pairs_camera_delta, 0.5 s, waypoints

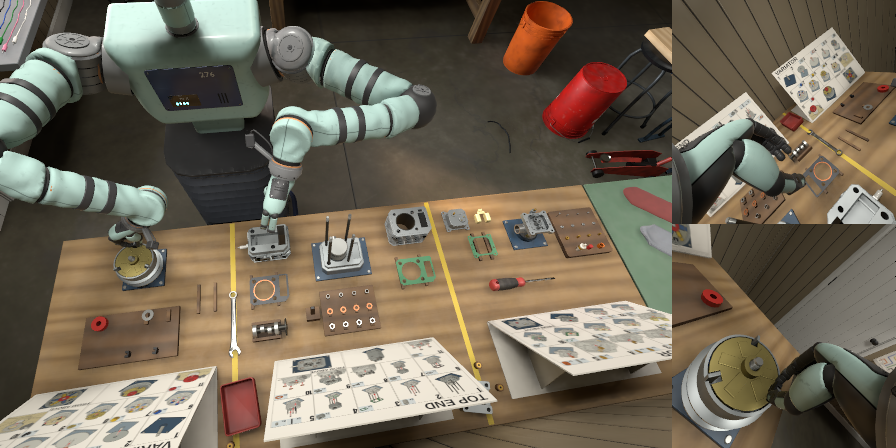R -536 53 928, -10 43 90, -99 7 -15, 4, tips 14 27 104, 14 51 105, 5 38 53. L -149 -16 767, -30 41 86, 3 -90 44, 30, tips 13 -18 105, 18 -61 105, 4 -60 105. Base. Camera 965, 5 -44 -89

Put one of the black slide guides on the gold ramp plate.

R: grip=+7 thumb thumb_x=+0 thumb_y=-5 thumb_z=+0 index index_x=+0 index_y=+5 index_z=+0 middle middle_x=+0 middle_y=+0 middle_z=+0 | L: position x=+0 y=+0 z=+0 grip=+1 thumb thumb_x=+0 thumb_y=+0 thumb_z=+0 index index_x=+0 index_y=+0 index_z=+0 middle middle_x=+0 middle_y=-1 middle_z=+0 | base forward=+0 left=+0 turn_left=+0.0
